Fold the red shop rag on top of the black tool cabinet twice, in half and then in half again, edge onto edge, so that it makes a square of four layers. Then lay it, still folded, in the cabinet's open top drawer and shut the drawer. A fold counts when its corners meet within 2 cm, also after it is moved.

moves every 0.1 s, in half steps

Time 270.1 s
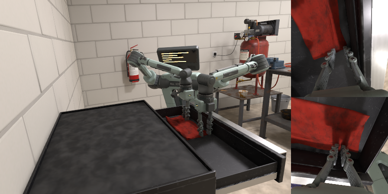C516 R554602499500600501473498596011e488522548 L566602451501600504596498527028e641534488

hold
hold
R500508500502500501506
R499506504
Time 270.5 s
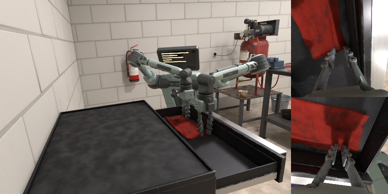C516 R554602499500600502473498596018e488522548 L566602451501600504596498527028e641534488

R498506506502500501507
R497504508
R498504506500500500507
R498504506
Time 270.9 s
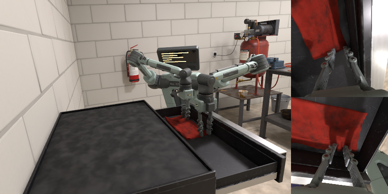C516 R554602501499600502473498596030e487522548 L566602451501600504596498527028e641534488

R498504506500500500506
R497504508
R498504506
R498504506502500501500
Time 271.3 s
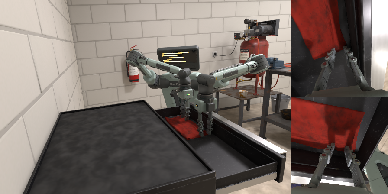C516 R553602502500600501473499596037e486521549 L566602451501600504596498527028e641534488

R498504506
hold
hold
hold
R497494501 L500492500
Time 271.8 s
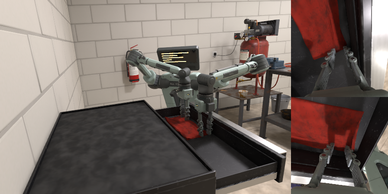C516 R553602502500600502474498596037e486521549 L566602451501600504596498527028e641534488

R498482499502500501505 L501480498
R496472488500500500500 L501468485
R489468477498500499513 L502464471499500502500
R483470469 L502464458
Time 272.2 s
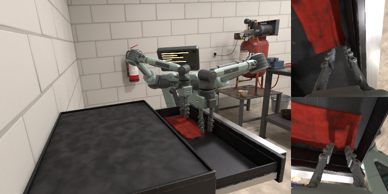C516 R552596500500600502473498596043e486520550 L567596448501600504596498527028e640532488

R481474464498500499513 L502466452499500502500
R483478464 L503470455499500502500
R485482469 L502476463
R493490483 L503488480497500501500
